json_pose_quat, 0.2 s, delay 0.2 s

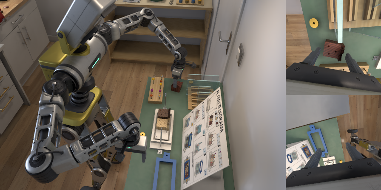R 378 -299 234, 0 -1 -100, -99 -14 0, 78. L 431 381 61, 0 0 -100, -11 -99 0, 81. Base. Camera 581 -750 1065, -23 67 -71, 95 30 -2
{"right": {"position": [0.378, -0.299, 0.234], "rotation": [0.002, 0.755, -0.656, 0.001], "gripper": 0.078}, "left": {"position": [0.431, 0.381, 0.061], "rotation": [0.002, 0.998, -0.055, -0.002], "gripper": 0.081}, "base": [0.000, 0.000, 0.000]}

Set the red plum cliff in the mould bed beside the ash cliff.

{"left": {"position": [0.431, 0.381, 0.030], "rotation": [0.001, 0.998, -0.055, -0.002]}}
